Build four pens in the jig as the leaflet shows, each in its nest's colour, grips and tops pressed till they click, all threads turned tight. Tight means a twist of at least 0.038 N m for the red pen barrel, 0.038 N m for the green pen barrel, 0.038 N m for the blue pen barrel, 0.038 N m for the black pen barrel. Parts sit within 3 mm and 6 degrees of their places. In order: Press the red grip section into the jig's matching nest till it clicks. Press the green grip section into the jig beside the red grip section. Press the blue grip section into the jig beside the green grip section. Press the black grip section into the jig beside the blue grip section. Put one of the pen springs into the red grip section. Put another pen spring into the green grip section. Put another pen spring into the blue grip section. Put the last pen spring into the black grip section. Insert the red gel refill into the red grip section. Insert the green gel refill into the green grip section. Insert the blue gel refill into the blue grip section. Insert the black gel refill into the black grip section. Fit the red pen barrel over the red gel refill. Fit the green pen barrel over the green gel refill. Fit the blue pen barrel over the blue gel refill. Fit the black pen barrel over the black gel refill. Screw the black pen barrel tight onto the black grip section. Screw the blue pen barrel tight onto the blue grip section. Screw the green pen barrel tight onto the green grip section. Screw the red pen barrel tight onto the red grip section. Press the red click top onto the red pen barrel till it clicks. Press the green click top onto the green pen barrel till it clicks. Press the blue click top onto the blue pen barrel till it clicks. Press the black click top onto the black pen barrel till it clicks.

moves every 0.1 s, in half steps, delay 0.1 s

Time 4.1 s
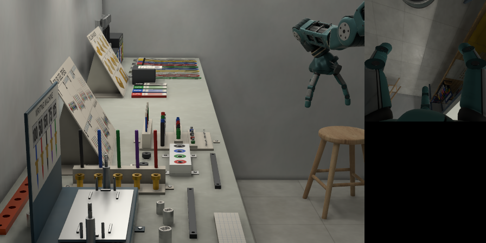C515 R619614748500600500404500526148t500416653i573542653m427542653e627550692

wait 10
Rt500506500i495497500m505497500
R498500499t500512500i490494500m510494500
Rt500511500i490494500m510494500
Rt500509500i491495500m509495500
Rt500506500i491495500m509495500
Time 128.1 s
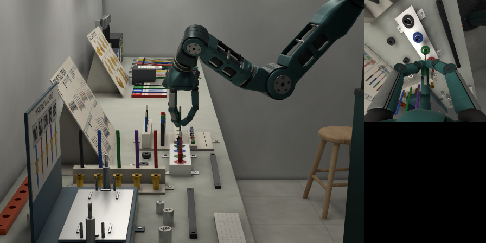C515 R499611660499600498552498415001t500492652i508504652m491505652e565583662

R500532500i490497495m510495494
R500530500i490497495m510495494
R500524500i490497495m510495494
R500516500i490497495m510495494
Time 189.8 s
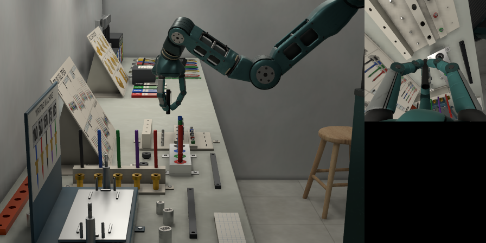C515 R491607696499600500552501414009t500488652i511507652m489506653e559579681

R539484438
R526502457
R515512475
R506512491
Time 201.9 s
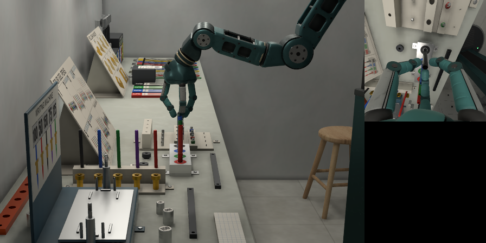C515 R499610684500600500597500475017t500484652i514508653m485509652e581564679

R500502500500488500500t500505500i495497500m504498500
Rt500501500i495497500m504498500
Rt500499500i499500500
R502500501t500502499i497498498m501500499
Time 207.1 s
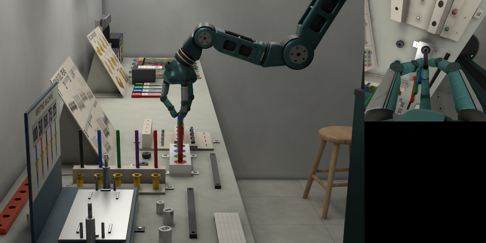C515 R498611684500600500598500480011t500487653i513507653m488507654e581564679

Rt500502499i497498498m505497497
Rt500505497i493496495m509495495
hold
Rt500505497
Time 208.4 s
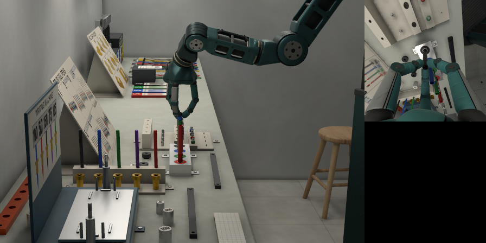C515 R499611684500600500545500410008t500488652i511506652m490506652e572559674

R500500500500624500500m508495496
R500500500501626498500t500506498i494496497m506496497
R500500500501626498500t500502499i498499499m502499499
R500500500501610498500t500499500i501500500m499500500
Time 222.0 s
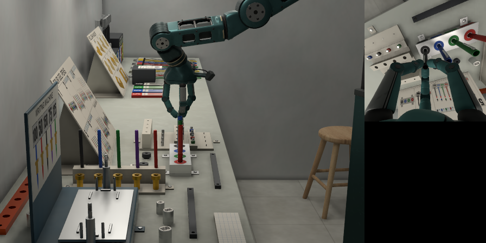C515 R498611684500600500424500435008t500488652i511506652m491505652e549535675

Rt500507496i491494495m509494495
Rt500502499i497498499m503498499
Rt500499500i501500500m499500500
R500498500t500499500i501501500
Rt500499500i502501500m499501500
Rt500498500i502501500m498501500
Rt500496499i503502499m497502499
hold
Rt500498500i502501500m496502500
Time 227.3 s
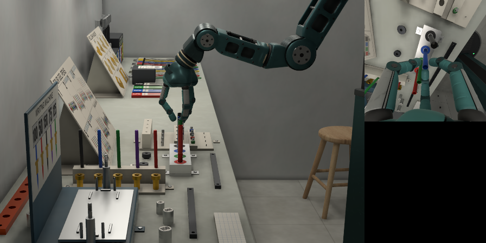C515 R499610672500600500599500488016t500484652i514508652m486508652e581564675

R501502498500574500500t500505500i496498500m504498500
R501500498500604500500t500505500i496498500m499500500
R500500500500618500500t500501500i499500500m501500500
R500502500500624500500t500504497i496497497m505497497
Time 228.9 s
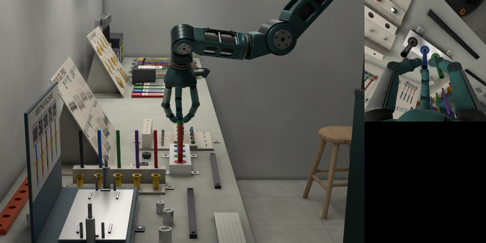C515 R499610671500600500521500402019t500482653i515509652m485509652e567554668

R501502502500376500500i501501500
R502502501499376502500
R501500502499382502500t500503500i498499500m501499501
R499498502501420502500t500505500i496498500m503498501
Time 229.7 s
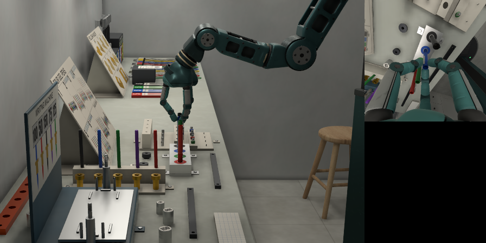C515 R498610672500600500600500490011t500487653i513507653m488507653e581564675

Rt500502499i498499499m502499499
R502500501500506500500t500506497i494496496m506497496
R502502501500538500500t500510496i490494494m509495494
R500502500500576500500
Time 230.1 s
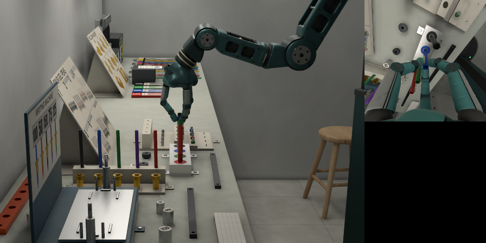C515 R499610672500600500599500489010t500487653i512507653m489506653e581564675

R501500498500604500500t500508496
R501500498500618500500
R501500498500624500500
R500500500501624498500
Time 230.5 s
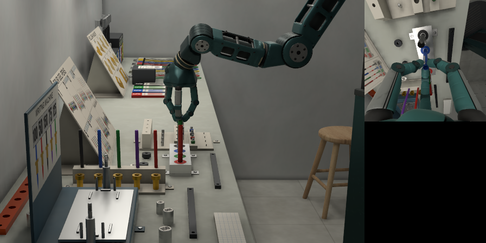C515 R499611672500600500563500422008t500488652i511507652m490506652e573559669

R501500498501624498500
R501500498501626498500t500505497i493496496m507496496
R501498498500626500500t500502499i498499499m502499499
R500498500500612500500t500499500i501500500m499500500
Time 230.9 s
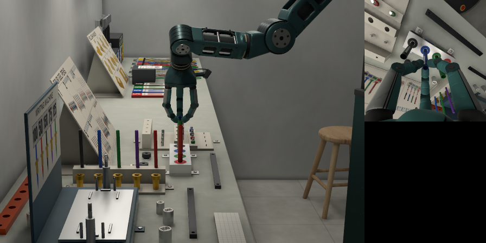C515 R499611672500600500491500400008t500488652i511507652m490506652e562550667

R500498500501540498500t500499500i501501500m499501500
R500498500501462498500t500498500i502501500m498501500
R501500498498406499500t500498500i502501500m498501500
R502500499498384501500t500495500i504502500m495503500
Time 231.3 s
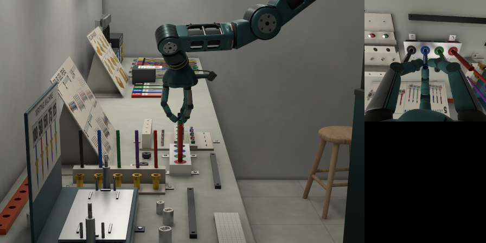C515 R498611672500600500467500406013t500485652i513508652m488507652e559547667

R502500501499376502500
R501500502502376501500
R501500502502376501500
R501500502500376500500
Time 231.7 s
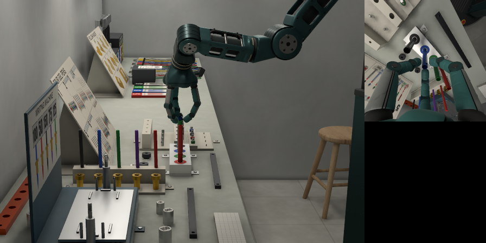C515 R499610671501600500552499415022t500481653i516509652m483510652e574559670

R502500501499376502500
R499500502499382502500t500503500i498499500m503499500
R499500502501420502500t500505500i496498500m504497500
R499498502499470502500t500505500
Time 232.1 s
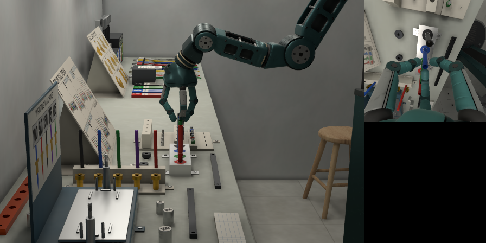C515 R499610672500600500598500482020t500482653i516509652m484509653e581564675

R502502501500528500500t500505500i496498500m505497500
R500502500501574498500t500505500i496498500m505497500
R501500498501604498500t500501500i501500500m502499500
R501500498500618500500t500503498i496498498m504498497
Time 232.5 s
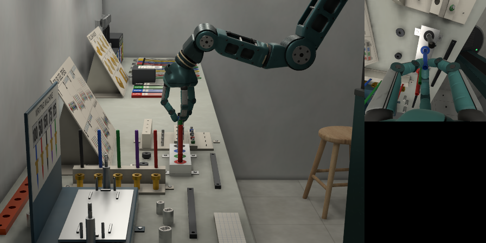C515 R499610672500600500590500456011t500487653i513507653m488507653e578562672

R501502498500626500500t500506496i492495495m508495494
R498502499500626500500t500508495i490494494m509495494
R498500499500626500500i492495495
R498498499501624498500t500505498i495497498m506496497
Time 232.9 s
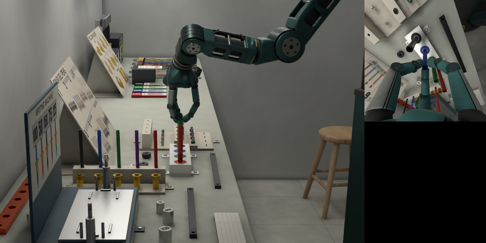C515 R499611672500600499534499406009t500488652i511506651m489506652e570556668

R498498499501624498500t500502500i498499500m502499499
R500498500501612498500t500499500i501500500m499500500
R500498500501542498500t500499500i501501500m499501500
R500498500500462500500t500498500i502501500m498501500
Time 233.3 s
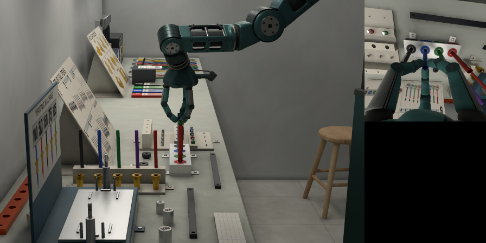C515 R499611672499600500451500413010t500487652i512507652m488507652e554542667

R501500498498406499500t500498500i502501500m498501500
R502500499500384500500t500496500i503502500m497502500
R502500501500376500500i501501500
R504500501500374500500m498501500
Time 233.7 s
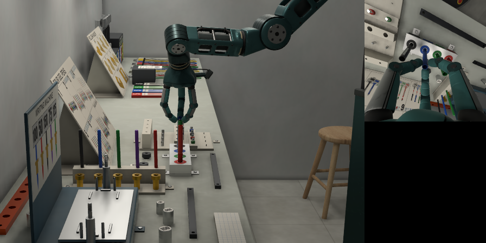C515 R498611671500600500510500400017t500483652i515509652m486508652e567554668

R501500502500376500500t500499500i501500500
R501500502499376502500t500499500m499501500
R501500502499376502500
R501500502501382502500t500503500i499499501m502499501
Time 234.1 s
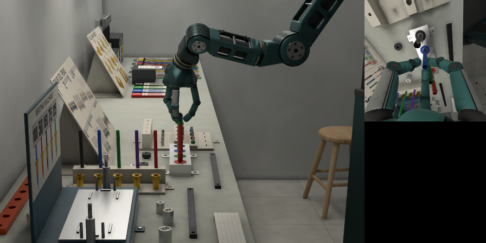C515 R499611671501600499577499436020t500481652i515509652m484509652e576561671

R499500502501422502500t500505500i497498501m503498501
R498500499499464502500t500505500i496498500m504498500
R500500500500488500500t500505500i495497500m505497500
Rt500505500i495497500m505497500
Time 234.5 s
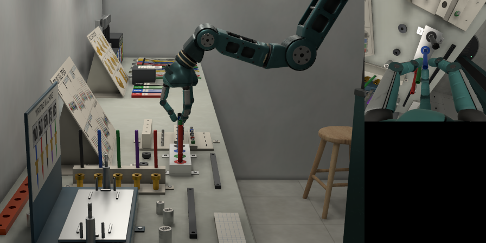C515 R499610672500600500599500490013t500486653i513507653m487508653e581564675

Rt500501499i499499499m502499499
Rt500504497i495497496m506497496
Rt500507496i491495494m509495494
Rt500508496i490494494m510494494
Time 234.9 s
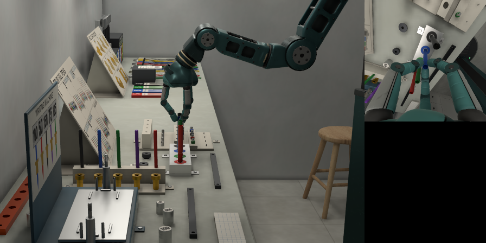C515 R499610672500600500600500491009t500487652i511507652m489507652e581564675

R500500500500522500500t500505498i494497497m505497497
R502500501500558500500
R502500501500590500500
R500500500501612498500i494496497m506496497
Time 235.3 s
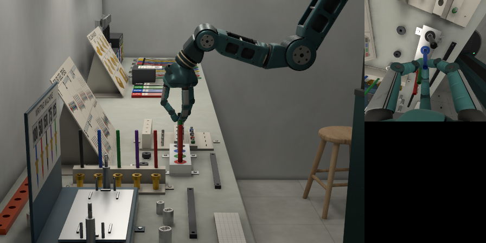C515 R499611672500600500596500473009t500487652i511506652m489506652e581564674

R500500500501622498500t500506497i493496497
R500500500500624500500t500507497i493495496m508495496
R500500500500624500500t500508496i492495495
R500498500500624500500
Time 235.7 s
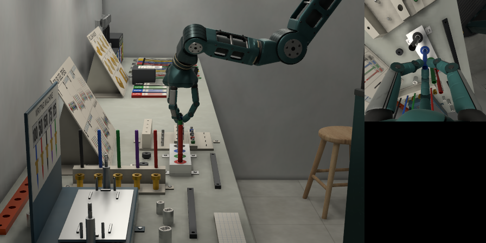C515 R499611672500600499535499406008t500488652i511506652m489506652e568555668

R500498500500624500500t500504498i496497498m504497498
R500500500500624500500t500499500i500500501m500500499
R502498501501580498500i501500500m499501500
R502498501501500498500t500498500i501501500m498501500
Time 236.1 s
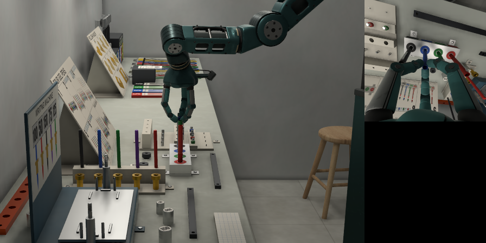C515 R499611672499600500451499413010t500486652i511507653m488507652e554541667

R500500500500430500500t500498500i502501500m498501500
R502500499500394500500t500497500i503501500m498501500
R502500501500380500500t500497500i503502500m497502500
R502500501502376501500t500497500i503502500
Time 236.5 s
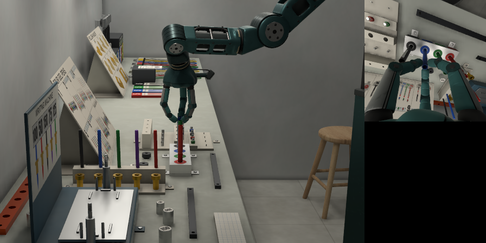C515 R499610671500600499499499400016t500483652i514508652m486508652e565552667

R501500502501376502500m498501500
R502500501500376500500
R501500502500376500500
R501500502499374502500
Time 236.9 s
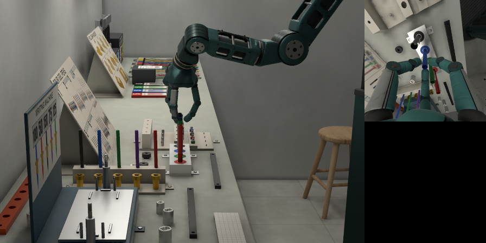C515 R499610671501600500577499436021t500481652i516509652m484509652e578562672

R501500502499400502500t500505500i496497500m504498500
R499500502499444502500
R499502502500500500500t500505500i496497500
R500502500500552500500t500501500i495497500m504498500
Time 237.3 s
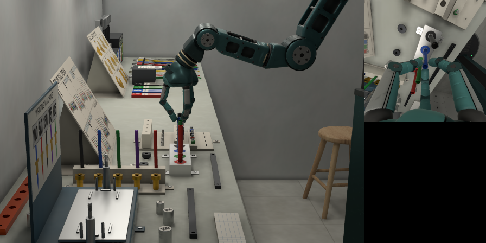C515 R499610672500600500599500488014t500485653i513507653m487508652e581564675

R501502498501590498500t500499500i495497500m504498500
R502500499501612498500i499500499m504498500
R500500500500622500500t500505498i496498497m502499498
R498500499500626500500t500509496i493496495m506496496
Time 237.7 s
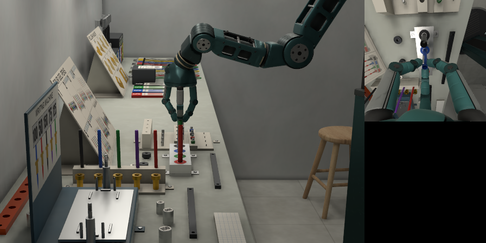C515 R499610672500600499572499430011t500484653i511506653m489506653e575560670

R498500499500626500500t500510496i490494495m508495495
R498500499502626501500m508495495
R500498500501626498500t500504499i495497498m504497498
R500498500501626498500t500499500i501500500m499500500
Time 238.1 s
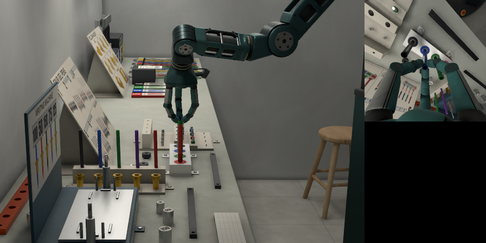C515 R499611672499600500490500401008t500487652i510506652m489506652e560548667

R499498502501578498500t500498500i501501500m499501500
R499498502502498501500t500498500i502501500m498501500
R502500501500430500500t500498500m498501500
R504500499500392500500t500497500i502501499m497502500
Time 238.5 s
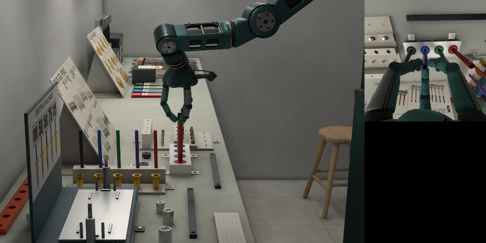C515 R498611672500600500459500409013t500484653i513507653m488507652e558545667

R504500499500378500500i503502499m497502500
R502502501500376500500t500498500i504502500m497502500
R499502502500376500500
R499500502499376502500
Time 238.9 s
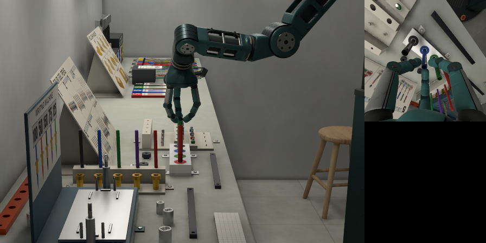C515 R499611671501600499542499409020t500481653i516509652m484509652e572558669

R501500502499376502500
R504500501499374502500
R501500502501400502500t500505500i496498500m504498500
R499500502501442502500
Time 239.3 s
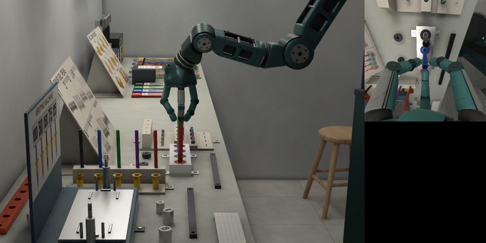C515 R499611671500600500597500474021t500481653i516509652m484509652e581564675

R499500502500478500500t500505500i496497500m504498500
Rt500505500i496497500m504498500
R500500500t500505500i495497500m504498500
Rt500501500i499499500m501500500
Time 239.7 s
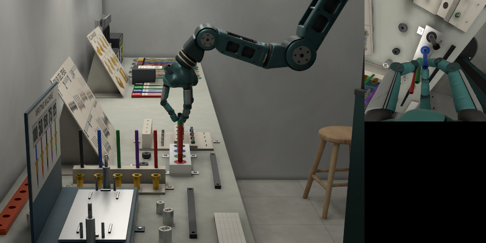C515 R499610672500600500600500491011t500487653i513507653m488507653e581564675

Rt500504497i495497496m505497497
R500502500500522500500t500507496i491495494m509495495
R500502500500558500500t500508495i490494494m510494494
R501500498501590498500t500505497i494497497m506496496
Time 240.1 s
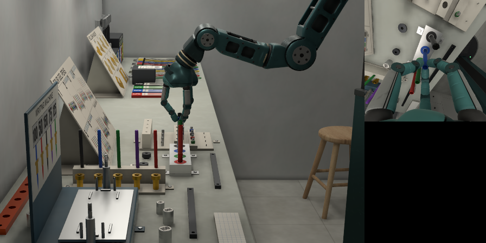C515 R499611672500600500599500485009t500488652i511506652m489507652e581564675

R501500498501612498500
R499500498500622500500t500507497i493496496m507496496
R498498499500624500500i492496496m508495496
R498498499500624500500t500508497
